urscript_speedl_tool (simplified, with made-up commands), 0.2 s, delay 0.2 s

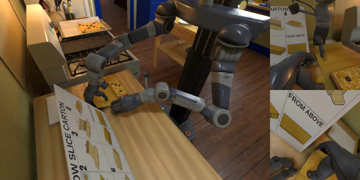R -171 569 486, 33 92 20, -79 39 -47, 56, tips 15 11 125, 21 82 125, 4 83 125, -13 83 121, -27 85 109. L -68 573 494, -49 77 40, 81 24 53, 70, tips 16 -4 125, 21 -89 126, 4 -90 125, -12 -90 122, -27 -90 109. Base. Camera 1499, 1 69 72, 100 -2 0

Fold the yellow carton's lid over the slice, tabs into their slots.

right: speedl(in_tool([0.001, -0.084, -0.068, 0.08, -0.02, 0.00]), a=5)
right: rq_move(92)
right: set_thumb([0.000, -0.015, 0.000])
right: set_index([-0.001, 0.014, -0.003])
right: set_middle([0.000, 0.010, 0.000])
right: set_ring([0.000, 0.015, 0.000])
right: set_little([0.000, 0.011, 0.000])
left: speedl(in_tool([0.000, 0.000, 0.000, 0.00, 0.00, 0.00]), a=5)
left: rq_move(67)
left: set_thumb([-0.008, 0.000, 0.000])
left: set_index([0.000, 0.000, 0.000])
left: set_middle([0.000, 0.000, 0.000])
left: set_ring([0.000, 0.000, 0.000])
left: set_little([0.000, 0.000, 0.000])
set_base([0.000, 0.000, 0.00])
